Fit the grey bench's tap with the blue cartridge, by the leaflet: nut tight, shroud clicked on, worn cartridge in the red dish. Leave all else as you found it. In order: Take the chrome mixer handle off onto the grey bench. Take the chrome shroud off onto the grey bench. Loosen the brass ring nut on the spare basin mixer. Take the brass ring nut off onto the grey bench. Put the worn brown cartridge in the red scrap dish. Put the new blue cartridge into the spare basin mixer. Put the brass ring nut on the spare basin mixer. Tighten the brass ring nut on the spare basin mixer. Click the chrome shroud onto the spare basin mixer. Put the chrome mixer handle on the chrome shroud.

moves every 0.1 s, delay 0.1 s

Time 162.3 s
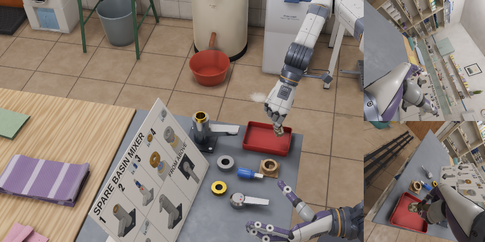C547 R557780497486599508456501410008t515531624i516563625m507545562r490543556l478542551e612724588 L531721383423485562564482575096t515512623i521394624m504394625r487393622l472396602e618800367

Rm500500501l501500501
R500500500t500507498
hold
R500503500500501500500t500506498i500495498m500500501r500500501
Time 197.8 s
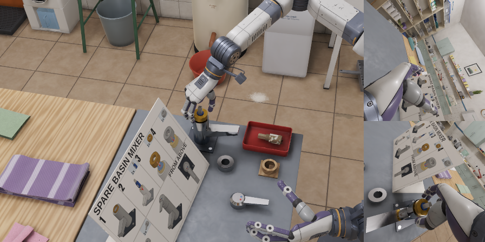C547 R496771505498600500419498442058t515511624i524583625m506583625r490540566l478539559e580706569 L531721383423485562564482575096t515512623i521394624m504394625r487393622l472396602e618800367

R499501501501458500500e489542495
R500500500501455500500
R500500500501450500500
R499500500501449501500t500507500i500494500m500494500
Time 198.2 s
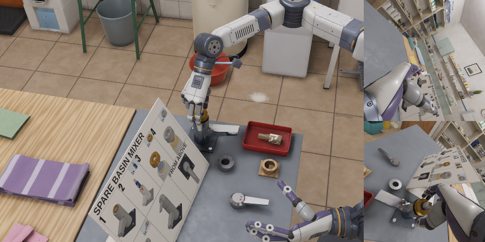C547 R496772505498600500465500406058t515511624i524583625m506583625r490540566l478539559e576721567 L531721384423485562564482575096t515512623i521394624m504394625r487393622l472396602e618800367

R500500499501462501500t500513500i500488500m500488500
R500500499501480500500i500488500m500488500
R500499500501495500500t500504500i500498500m500498500
R500500500500507500500t501520496i499493498m500493497r500500498l501500499
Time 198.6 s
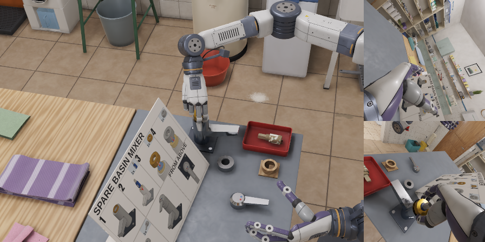C547 R496772505497600500508500400042t515518625i524574626m506574626r490540566l478539559e567724558 L531721383423485562564482575096t515512623i521394624m504394625r487393622l472396602e618800367

R500500501500526500500t503536488i498485496m500485494r500500497l501500497
R500500500499543500500t504543483i498480494m500480492
R500500500498550500500t504541484r500500497
R500499500498548500500t504542483i498477494m499477492r500500497l501501498e524486524
